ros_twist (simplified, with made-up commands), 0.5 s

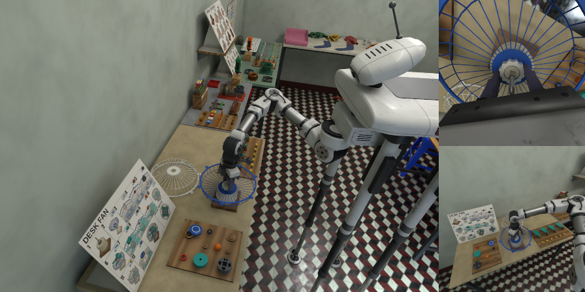R 664 30 107, 0 0 -100, -41 91 0, 48. Base. Camera 732 970 1044, -1 -79 -61, -100 -2 5

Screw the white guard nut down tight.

twist: {linear: {x: 0.000, y: 0.000, z: 0.001}, angular: {x: 0.02, y: -0.01, z: -2.01}}
gripper: {position: 0.039}
cmd_vel: {linear: {x: 0.000, y: 0.000}, angular: {z: 0.000}}
